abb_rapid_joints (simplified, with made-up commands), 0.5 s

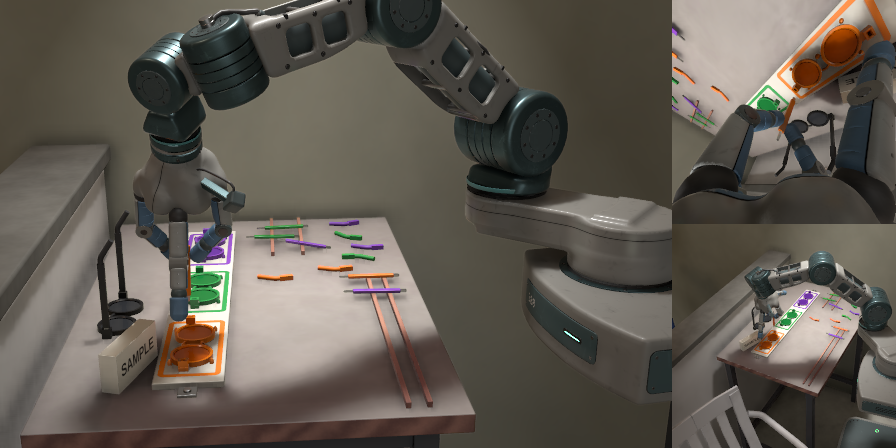R joints 49 -68 42 71 57 66 -25, 602 -138 117, -4 -38 -92, 99 -16 2, 6, tips 0 -12 157, 119 0 143, 0 13 157, -119 0 143. Torso joints 546. Base. Camera 658 936 494, -22 -93 -31, -97 23 0
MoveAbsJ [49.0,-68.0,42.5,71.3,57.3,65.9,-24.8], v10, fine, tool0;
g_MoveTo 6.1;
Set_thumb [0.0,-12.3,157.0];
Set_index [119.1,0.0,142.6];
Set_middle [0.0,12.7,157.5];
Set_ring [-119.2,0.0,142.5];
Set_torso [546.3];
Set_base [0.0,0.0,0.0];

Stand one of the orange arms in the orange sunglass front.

MoveAbsJ [48.0,-67.2,44.3,71.6,57.5,65.1,-24.5], v30, fine, tool0;
g_MoveTo 0.2;
Set_thumb [0.0,-10.8,156.3];
Set_index [119.6,0.0,142.6];
Set_middle [0.0,9.3,155.3];
Set_ring [-119.8,0.0,142.7];
